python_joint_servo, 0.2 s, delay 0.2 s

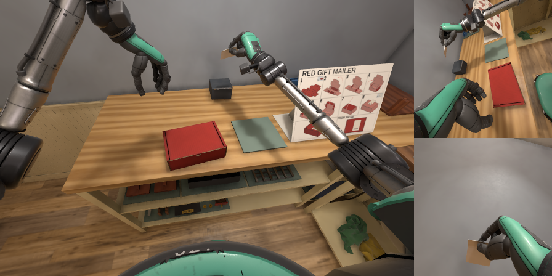R joints 49 35 -36 74 21 -1 41, 738 -210 310, 82 39 -43, 47 -2 88, 0, tips 15 41 124, 17 53 126, 6 44 67, -10 41 60, -22 41 54. L joints 71 22 -40 88 68 -106 -10, 498 83 295, -13 22 -97, -48 84 26, 40, tips 15 -19 124, 21 -74 126, 4 -75 126, -13 -75 122, -28 -77 109. Torso joints 356. Base. Head -9 47. Camera 93 -12 530, 65 -10 -75, -15 -99 0
right.servo_j([0.861, 0.619, -0.627, 1.300, 0.358, -0.017, 0.712])
right.gripper.move(0.000)
right.move_thumb(0.015, 0.041, 0.124)
right.move_index(0.017, 0.053, 0.126)
right.move_middle(0.006, 0.044, 0.067)
right.move_ring(-0.010, 0.041, 0.060)
right.move_little(-0.022, 0.041, 0.054)
left.servo_j([1.232, 0.392, -0.702, 1.543, 1.191, -1.850, -0.174])
left.gripper.move(0.040)
left.move_thumb(0.015, -0.019, 0.124)
left.move_index(0.021, -0.074, 0.126)
left.move_middle(0.004, -0.075, 0.126)
left.move_ring(-0.013, -0.075, 0.122)
left.move_little(-0.028, -0.077, 0.109)
torso.move(0.356)
base.move(0.000, 0.000, 0.000)
head.move(-0.151, 0.821)

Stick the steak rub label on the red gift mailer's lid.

right.servo_j([0.680, 0.587, -0.495, 1.462, 0.298, -0.031, 0.664])
right.move_thumb(0.016, 0.045, 0.123)
right.move_index(0.017, 0.049, 0.124)
right.move_little(-0.021, 0.041, 0.054)
left.servo_j([1.183, 0.455, -0.771, 1.585, 1.209, -1.755, -0.172])
left.move_thumb(0.015, -0.020, 0.124)
left.move_index(0.021, -0.075, 0.126)
left.move_little(-0.028, -0.076, 0.109)
